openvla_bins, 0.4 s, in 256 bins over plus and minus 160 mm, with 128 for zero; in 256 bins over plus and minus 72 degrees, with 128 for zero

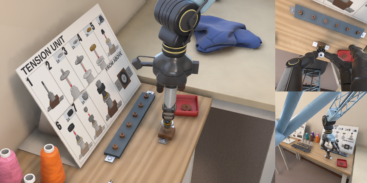R 85 45 1117, -2 81 58, 11 -58 81, 16, tips 0 -21 176, 30 96 176, 0 19 177, -30 106 171. Camera 778, 2 -82 -58

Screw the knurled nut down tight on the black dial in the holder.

128 128 127 126 183 168 3 128 128 128 128 128 128 128 128 128 128 128 128
